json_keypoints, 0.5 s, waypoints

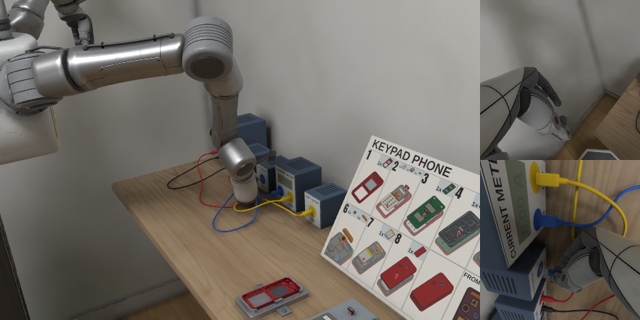R 619 -191 44, 51 83 -21, -9 -19 -98, 0, tips 17 40 134, 18 58 136, 7 48 68, -11 46 60. L 288 128 432, 5 -7 -100, -35 -93 4, 10, tips 17 -32 122, 18 -69 123, 7 -47 80, -11 -43 71. Base. Camera 4 -1395 670, 40 83 -38, 88 -46 -8
{"right": {"points": [558.2, -291.2, 68.7, 620.4, -189.2, 53.5, 618.5, -193.0, 33.9], "thumb": [16.8, 40.2, 134.4], "index": [17.5, 58.0, 135.9], "middle": [7.2, 48.3, 68.0], "ring": [-10.9, 46.4, 60.1]}, "left": {"points": [281.2, 136.1, 551.4, 282.3, 114.2, 432.5, 292.9, 142.2, 431.2], "thumb": [16.6, -32.0, 122.4], "index": [18.1, -69.1, 123.4], "middle": [7.1, -47.4, 80.2], "ring": [-11.0, -43.5, 71.0]}, "base": [0.0, 0.0, 0.000]}

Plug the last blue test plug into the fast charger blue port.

{"right": {"points": [563.5, -288.6, 72.2, 625.7, -186.9, 54.9, 624.1, -191.3, 35.5], "thumb": [19.7, 63.9, 124.6], "index": [22.7, 34.3, 124.8], "middle": [7.1, 47.4, 68.4], "ring": [-10.8, 46.3, 60.3]}, "left": {"points": [280.9, 136.0, 551.5, 281.8, 113.9, 432.5, 292.6, 142.4, 431.2], "thumb": [16.7, -31.5, 122.5], "index": [18.1, -68.9, 123.3], "middle": [7.0, -47.5, 80.3], "ring": [-11.0, -43.9, 70.1]}, "base": [0.4, 0.0, 0.001]}
